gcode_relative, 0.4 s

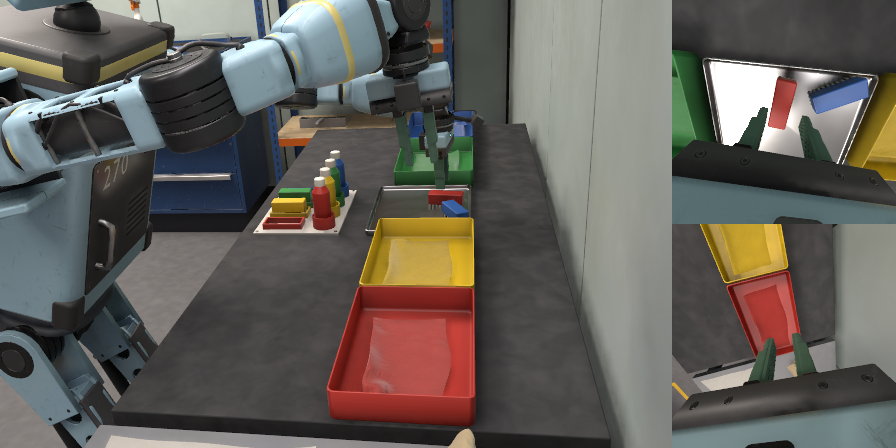R 605 -116 319, 13 -1 -99, 99 -4 13, 24. L 635 441 78, 4 0 -100, -18 -98 -1, 44. Base. Camera 632 -1043 618, -16 91 -39, 99 13 -8

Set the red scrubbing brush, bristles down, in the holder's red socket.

T2 G91 G1 X7.4 Y3.1 Z-23.0 A-0.2 B-1.5 C0.0 S44.4
